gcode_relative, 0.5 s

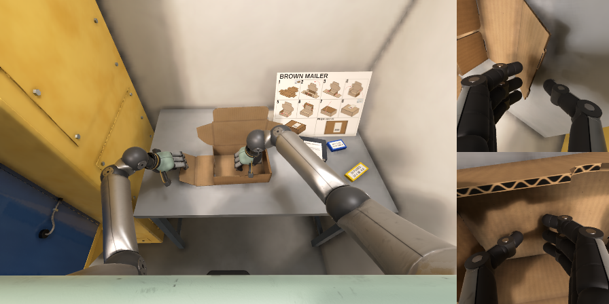R 608 -77 873, 21 10 -97, -4 100 9, 25, tips 0 -23 145, 23 21 146, 0 21 146, -23 21 147. L 581 210 908, 42 -36 -84, -20 86 -47, 28, tips 0 24 145, 23 -22 147, 0 -22 147, -23 -22 147. Base. Head 0 54. Camera 122 1 1644, 58 0 -81, 0 -100 0

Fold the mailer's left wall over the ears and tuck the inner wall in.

T1 G91 G1 X-0.2 Y-0.6 Z0.1 A0.0 B0.0 C0.0 S27.3
T1 M100 (thumb) 0.0 -0.8 1.0
T2 G91 G1 X1.7 Y-31.8 Z-14.6 A0.0 B-0.5 C0.0 S18.3
T2 M100 (thumb) 0.0 -3.6 -0.2
T2 M100 (index) 0.0 6.6 -0.4
T2 M100 (middle) 0.0 6.7 -0.1
T2 M100 (ring) 0.0 6.7 -0.1
